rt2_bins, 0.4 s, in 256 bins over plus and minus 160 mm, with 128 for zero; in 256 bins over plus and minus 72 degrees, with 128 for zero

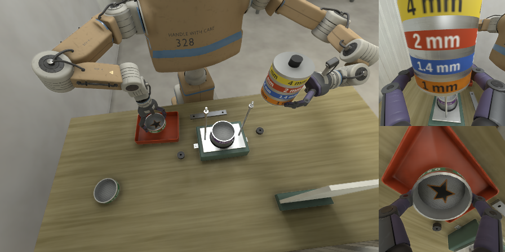R 254 -276 71, 10 5 -99, -46 89 0, 91, tips 0 -55 146, 0 53 147. L 443 155 350, -5 -100 0, -100 5 0, 91, tips 0 56 146, 0 -52 147. Base. Camera 720 -190 774, -49 8 -87, 27 96 -6

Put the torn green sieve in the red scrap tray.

0 124 129 111 128 128 128 101 128 128 128 128 128 128 128 128 128 128 128 128 101 128 128 128 128 128 128 128 128 128
